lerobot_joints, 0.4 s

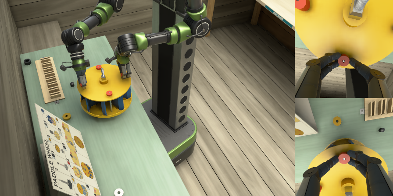R joints -25 7 90 28 -69 133, 492 22 188, -1 -1 -100, -37 -93 2, 19, tips 0 -20 145, 12 17 147, -12 16 146. L joints -15 -21 117 40 -93 95, 304 89 187, 1 0 -100, -23 -97 0, 19, tips 0 20 144, 12 -16 146, -12 -16 146. Torso joints 816. Base. Camera 978 1082 1230, -45 -54 -71, -77 64 -1
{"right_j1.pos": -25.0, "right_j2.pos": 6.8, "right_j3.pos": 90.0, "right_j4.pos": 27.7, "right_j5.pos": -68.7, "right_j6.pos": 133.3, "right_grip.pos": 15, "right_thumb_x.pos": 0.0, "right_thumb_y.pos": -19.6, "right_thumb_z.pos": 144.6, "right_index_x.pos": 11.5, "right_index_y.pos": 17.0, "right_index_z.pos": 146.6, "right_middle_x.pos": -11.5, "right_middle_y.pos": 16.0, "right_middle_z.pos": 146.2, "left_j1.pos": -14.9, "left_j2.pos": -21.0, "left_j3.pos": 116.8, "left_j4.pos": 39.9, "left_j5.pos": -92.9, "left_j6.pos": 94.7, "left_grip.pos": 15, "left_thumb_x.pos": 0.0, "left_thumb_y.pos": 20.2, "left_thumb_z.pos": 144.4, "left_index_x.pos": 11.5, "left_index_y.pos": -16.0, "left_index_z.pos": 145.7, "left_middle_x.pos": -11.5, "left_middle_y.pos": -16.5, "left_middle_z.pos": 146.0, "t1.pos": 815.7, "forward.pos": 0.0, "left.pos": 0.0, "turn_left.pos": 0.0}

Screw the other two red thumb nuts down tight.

{"right_j1.pos": -27.6, "right_j2.pos": 4.4, "right_j3.pos": 92.9, "right_j4.pos": 16.1, "right_j5.pos": -60.3, "right_j6.pos": 154.6, "right_grip.pos": 5, "right_thumb_x.pos": 0.0, "right_thumb_y.pos": -18.9, "right_thumb_z.pos": 144.5, "right_index_x.pos": 11.5, "right_index_y.pos": 16.9, "right_index_z.pos": 146.2, "right_middle_x.pos": -11.5, "right_middle_y.pos": 15.8, "right_middle_z.pos": 146.2, "left_j1.pos": -15.1, "left_j2.pos": -17.6, "left_j3.pos": 114.4, "left_j4.pos": 40.5, "left_j5.pos": -105.0, "left_j6.pos": 82.4, "left_grip.pos": 5, "left_thumb_x.pos": 0.0, "left_thumb_y.pos": 19.6, "left_thumb_z.pos": 143.9, "left_index_x.pos": 11.5, "left_index_y.pos": -15.6, "left_index_z.pos": 145.3, "left_middle_x.pos": -11.5, "left_middle_y.pos": -16.1, "left_middle_z.pos": 145.6, "t1.pos": 815.7, "forward.pos": -0.1, "left.pos": 0.1, "turn_left.pos": 0.0}
